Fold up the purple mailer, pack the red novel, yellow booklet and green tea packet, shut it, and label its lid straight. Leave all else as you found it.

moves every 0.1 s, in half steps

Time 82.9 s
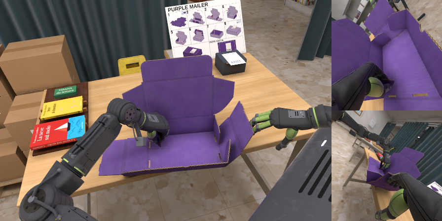C540 R567644378463592513413461530082t515498624i521595626m504595625r487596621l472596607e666630324 L481664398490598517409498458000t515457624i517444625m503447626r488449621l473451609e425632322

R443466490497518490500
R438474484495524488500
R438478482493528487500
R436482483490534485500 L502506498
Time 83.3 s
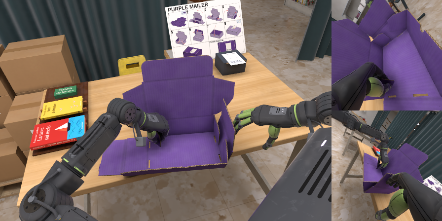C540 R554639375475596514417471548082t515498624i521594626m504596625r487596621l472596607e658621334 L481664398490598517409498458000t515457624i517444625m503447626r488449621l473451609e425632322

R436486481488542483500i500502499e425432556 L502518498
R436492481489548487500i500503499m500499500e415432553 L500528498
R436500481493554491500 L498534498
R440510482498558498500 L498536500t503472485i502518492m501509495l497498500
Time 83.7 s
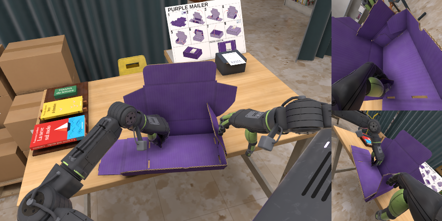C540 R541639371489598515438482576081t515498624i519593625m504595625r487596621l472596607e641607345 L482666398490597520409500458000t515457624i517444625m504447625r488450620l475452609e424633321

R446516484506558503500i502505500
R463514490509542505500 Li504517493m501508496l498498500
R484506498504518504500
Ri503503499
